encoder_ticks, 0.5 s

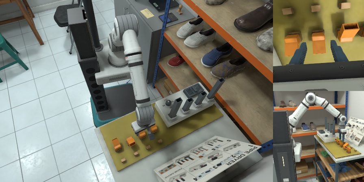R joints 89 34 95 0 50 -11, 67 -568 101, 0 -1 -100, -98 -21 0, 54. Torso joints 450. Base. Camera -71 -888 1044, 15 51 -84, 97 -26 2
3063,2438,3129,2047,2621,1918,54,450,0,0,2048

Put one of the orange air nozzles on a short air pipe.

3063,2480,3146,2046,2561,1918,54,450,0,0,2048
